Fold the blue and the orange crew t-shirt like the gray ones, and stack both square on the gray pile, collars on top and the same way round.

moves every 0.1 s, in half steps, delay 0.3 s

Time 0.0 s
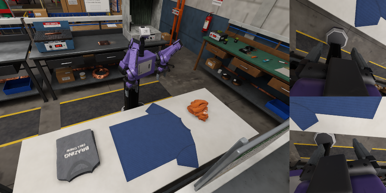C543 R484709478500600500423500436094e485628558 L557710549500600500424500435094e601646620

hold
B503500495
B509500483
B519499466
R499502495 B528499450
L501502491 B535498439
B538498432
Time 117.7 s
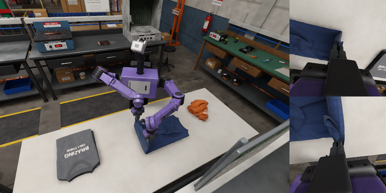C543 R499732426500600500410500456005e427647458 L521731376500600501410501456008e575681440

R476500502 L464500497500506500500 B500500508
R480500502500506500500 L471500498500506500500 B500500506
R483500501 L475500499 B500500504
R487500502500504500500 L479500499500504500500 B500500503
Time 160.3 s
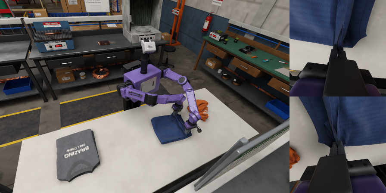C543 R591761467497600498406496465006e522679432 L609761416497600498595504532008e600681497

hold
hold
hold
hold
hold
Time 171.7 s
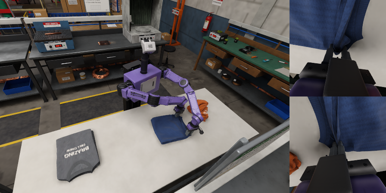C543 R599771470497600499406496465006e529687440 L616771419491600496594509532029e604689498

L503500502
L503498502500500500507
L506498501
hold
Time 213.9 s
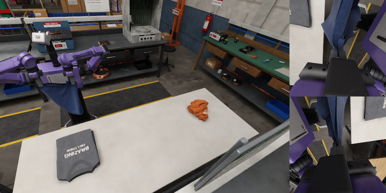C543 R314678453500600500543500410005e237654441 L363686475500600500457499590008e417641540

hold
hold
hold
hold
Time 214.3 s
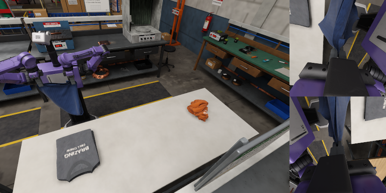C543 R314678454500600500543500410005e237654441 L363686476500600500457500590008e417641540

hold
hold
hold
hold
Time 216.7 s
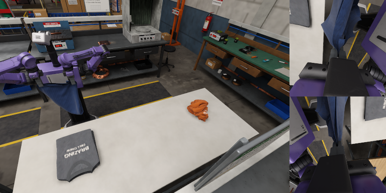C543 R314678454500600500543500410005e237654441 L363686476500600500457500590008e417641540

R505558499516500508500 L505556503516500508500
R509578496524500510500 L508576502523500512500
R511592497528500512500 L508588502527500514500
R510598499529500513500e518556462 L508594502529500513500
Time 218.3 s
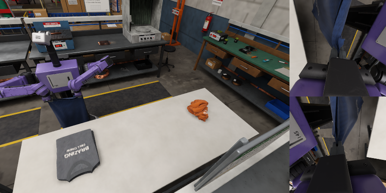C543 R318716453482591538538542418005e245676428 L366723477482591538462458582008e426657522

hold
hold
hold
hold
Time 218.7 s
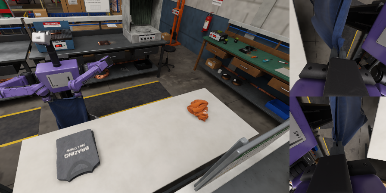C543 R318717453482591538538542418005e245677428 L366724477482591538462458582008e426657522

hold
hold
hold
hold
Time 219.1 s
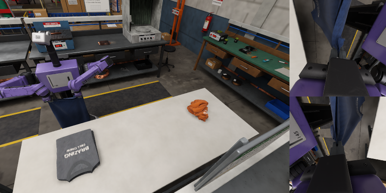C543 R318717453482591538538542418005e245677428 L366724477482591538462458582008e426657522

hold
hold
hold
hold
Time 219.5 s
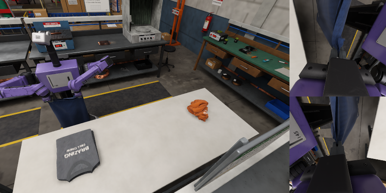C543 R318717453482591538538542418005e245677428 L366724477482591538462458582008e426657522

hold
hold
hold
hold
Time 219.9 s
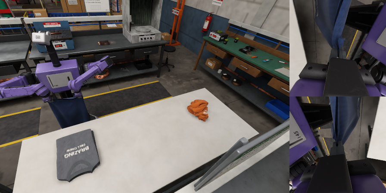C543 R318717453482591538538542418005e245677428 L366724477482591538462458582008e426657522

hold
hold
hold
hold
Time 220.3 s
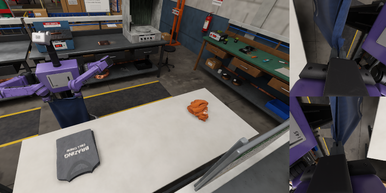C543 R318717453482591538538542418005e245677428 L366724477482591538462458582008e426657522

hold
hold
hold
hold
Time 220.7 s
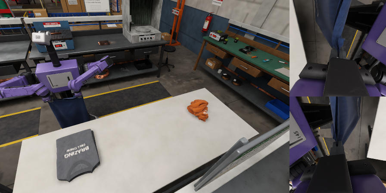C543 R318717453482591538538542418005e245677428 L366724477482591538462458582008e426657522

hold
hold
hold
hold
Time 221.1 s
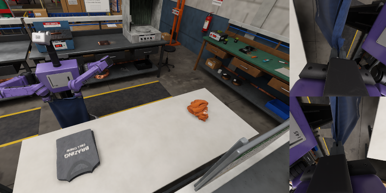C543 R318717453482591538538542418005e245677428 L366724477482591538462458582008e426657522

hold
hold
hold
hold
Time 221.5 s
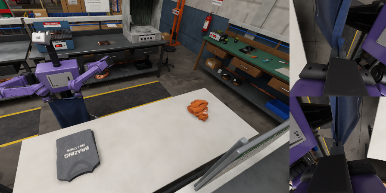C543 R318717453482591538538542418005e245677428 L366724477482591538462458582008e426657522

hold
hold
hold
hold
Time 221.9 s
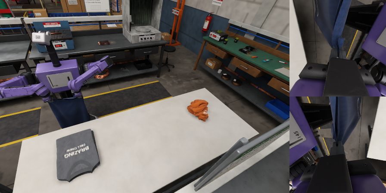C543 R318717453482591538538542418005e245677428 L366724477482591538462458582008e426657522

hold
hold
hold
hold
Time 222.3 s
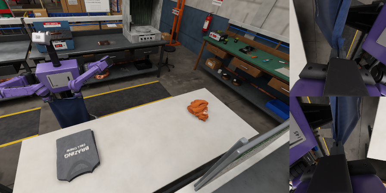C543 R318717453482591538538542418005e245677428 L366724477482591538462458582008e426657522

hold
hold
hold
hold
hold
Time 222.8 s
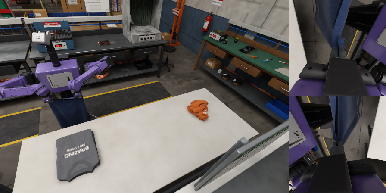C543 R318717453482591538538542418005e245677428 L366724477482591538462458582008e426657522

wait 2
B500500501
B500500506
B501500513
B501500521
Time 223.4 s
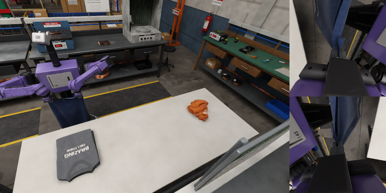C543 R318717453482591538538542418005e245677428 L366724477482591538462458582008e426657522

B501500528
R502500501 B501500534
B502500541
L501500503 B502500547
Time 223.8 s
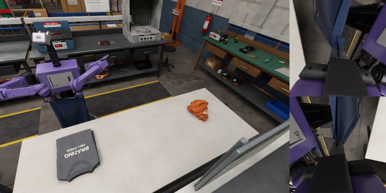C543 R322717453481591538542542420005e248677425 L369724480481591537458458581008e426657526

B502500553
B503500558
B503500563
R502500501 L502498501 B503500568
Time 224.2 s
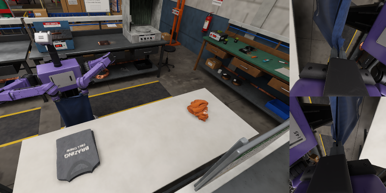C543 R332717455476591535551543425005e262677419 L376724487476591535449458575008e427657539

B503500572
B503500576
B503500580
B504500583
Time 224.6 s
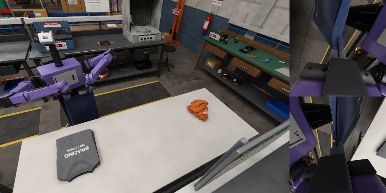C543 R350717462469590529566543438005e292677411 L386724502469591529434458562008e425657566

B504500585
B504500587
L499500502 B504500588
R499498502 L499500502500498500500 B504500589
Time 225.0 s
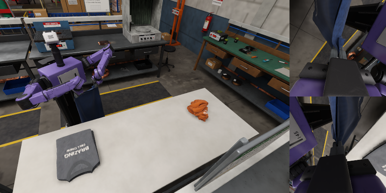C543 R366717471464590522577543453005e315677409 L392724518464591522423458547008e418657585

L499500502 B504500589
B504500589
B504500587
B504500586
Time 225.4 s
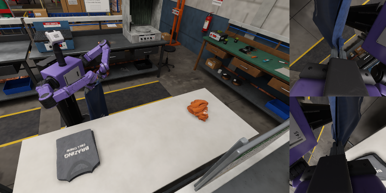C543 R381717487459590512587543474005e347677414 L395724540460591512413458526008e404657611

B504500583
B504500581
B503500577
B503500574
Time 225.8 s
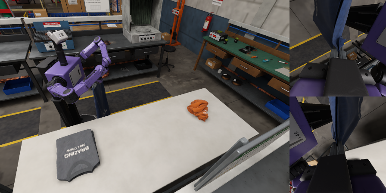C543 R393717506457590502590543496005e378677427 L393724561458591501409458503008e383657632

B503500569
B503500565
B503500559
B503500553
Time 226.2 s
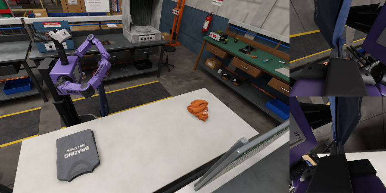C543 R398717525458590492589543516005e402677445 L386724578459591492411458483008e361657646

B502500547
B502500542
R499498497 L499498497 B502500535
L501498498500502500500 B502500528
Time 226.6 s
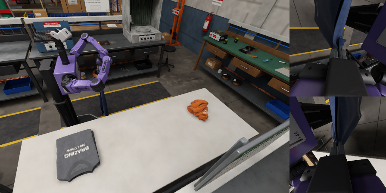C543 R399717540460590485585543531005e417677463 L379724590461591485415458469008e342657653

B501500522
L501500498 B500500515
R499500497 L499500497 B500500507
L499500497 B503500502
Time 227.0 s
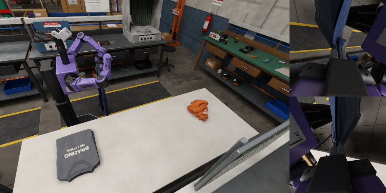C543 R399717548462590481582543539005e425677474 L374724596462591482418458461008e330657655

B509500500
B518500500
B527500500
B536500501
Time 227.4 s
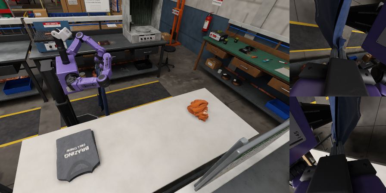C543 R399717550462591481581542541005e427677477 L373724597463591481419458459008e327657655

B544500502
B552500502
B558500501
B563500501
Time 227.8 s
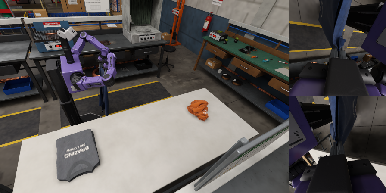C543 R410717555462591481581542540005e436677481 L384724602462591481419458460008e336657660

B567500501
B570500501
B572500501
B573500500
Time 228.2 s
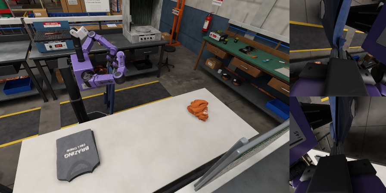C543 R432717566462590481581543541005e457677492 L407724613462591481419458459008e357657670

B573500500
B571500500
B568500501
B563500501
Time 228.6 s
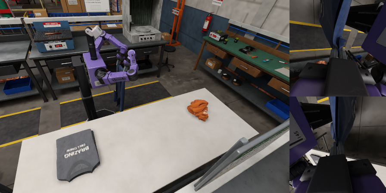C543 R460717579462590481581543541005e484677505 L434724627462591481419458459008e384657683

B558500501
B552500500
B546500500
B538500500
